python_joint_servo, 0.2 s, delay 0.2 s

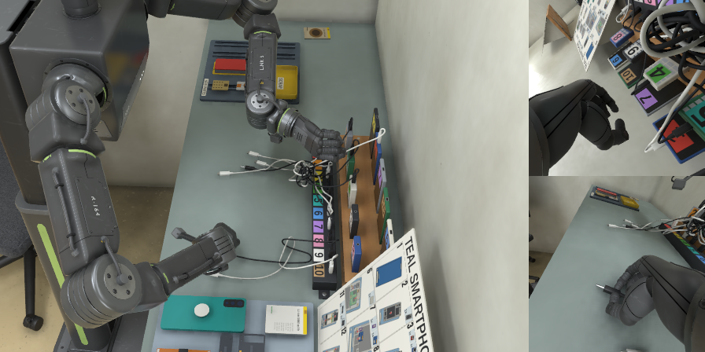R joints 44 62 -92 115 92 -32 -27, 282 -131 0, -37 15 -92, 38 93 0, 0, tips 15 29 89, 16 46 91, 6 37 55, -8 35 49, -18 34 45. L joints 70 34 -106 112 -29 -61 22, 563 31 191, 96 23 -14, -23 97 0, 6, tips 14 -26 90, 15 -53 92, 5 -37 62, -9 -34 55, -18 -32 50. Torso joints 791. Base. Camera 492 -991 1109, -7 70 -71, 99 11 0
right.servo_j([0.773, 1.077, -1.613, 2.001, 1.610, -0.554, -0.477])
right.gripper.move(0.000)
right.move_thumb(0.015, 0.029, 0.089)
right.move_index(0.016, 0.046, 0.091)
right.move_middle(0.006, 0.037, 0.055)
right.move_ring(-0.008, 0.035, 0.049)
right.move_little(-0.018, 0.034, 0.045)
left.servo_j([1.226, 0.587, -1.854, 1.959, -0.508, -1.058, 0.377])
left.gripper.move(0.006)
left.move_thumb(0.014, -0.026, 0.090)
left.move_index(0.015, -0.053, 0.092)
left.move_middle(0.005, -0.037, 0.062)
left.move_ring(-0.009, -0.034, 0.055)
left.move_little(-0.018, -0.032, 0.050)
torso.move(0.791)
base.move(0.000, 0.000, 0.000)

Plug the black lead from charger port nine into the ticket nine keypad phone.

right.servo_j([0.838, 1.145, -1.583, 2.134, 1.552, -0.611, -0.361])
right.move_thumb(0.015, 0.032, 0.089)
right.move_index(0.016, 0.043, 0.090)
right.move_ring(-0.009, 0.036, 0.048)
right.move_little(-0.018, 0.035, 0.044)
left.move_index(0.015, -0.053, 0.091)
left.move_little(-0.018, -0.033, 0.049)
